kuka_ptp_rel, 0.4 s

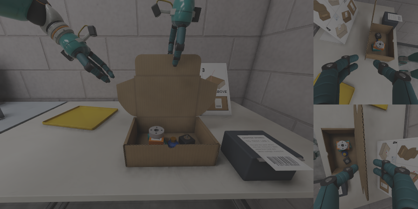R joints 97 36 -57 68 80 -94 51, 603 -68 282, 24 9 -97, 97 -2 24, 34, tips 0 -26 145, 12 25 146, -12 25 146. L joints 90 57 -75 63 -48 70 -155, 599 158 225, 6 -65 -76, -99 -12 3, 34, tips 0 26 145, 12 -25 146, -12 -26 147. Torso joints 480. Base. Camera 201 -2 275, 94 -2 -35, -2 -100 0

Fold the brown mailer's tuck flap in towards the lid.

R: PTP_REL {A1 -0.11, A2 -0.09, A3 -0.05, A4 -0.04, A5 -0.10, A6 0.13, A7 0.01}
R: GRIP(26.3)
R: SET_thumb({thumb_x 0.0, thumb_y 4.3, thumb_z -0.1})
R: SET_index({index_x 0.0, index_y -4.6, index_z 0.2})
R: SET_middle({middle_x 0.0, middle_y -4.6, middle_z 0.2})
L: GRIP(34.4)
